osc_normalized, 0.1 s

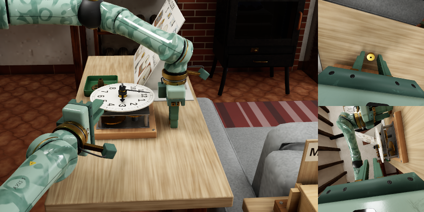R 446 -1 909, 33 94 1, -1 1 -100, 14. L 642 139 794, 0 1 -100, 0 -100 -1, 36. Base. Camera 534 -768 1304, 7 89 -46, 100 -7 1

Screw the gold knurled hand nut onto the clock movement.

[0.000, 0.000, 0.000, 0.000, 0.000, 0.000, 0.75, 0.000, 0.000, 0.000, 0.000, 0.000, 0.000, 1.00, 0.000, 0.000, 0.000]
